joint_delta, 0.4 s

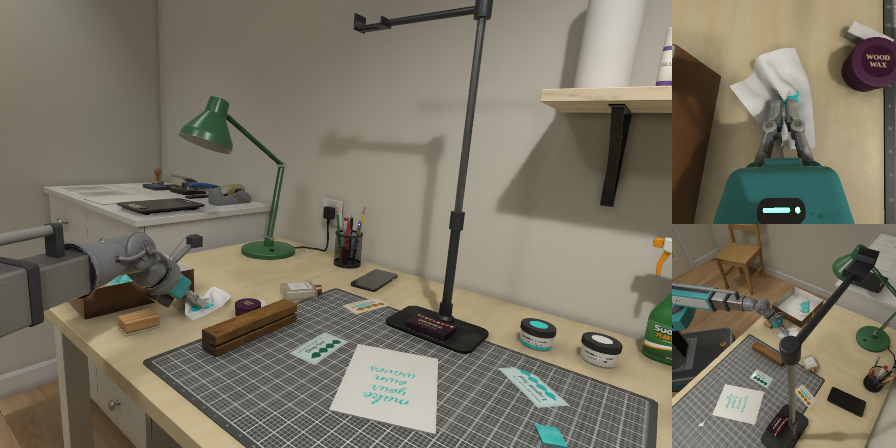R joints 22 62 62 -17 -46 -157, 719 -319 14, 57 -46 -68, -63 -78 1, 3. Torso joints 387. Camera -85 -504 358, 97 -11 -20, -10 -99 6

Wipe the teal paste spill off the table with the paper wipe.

R510501501515500485502
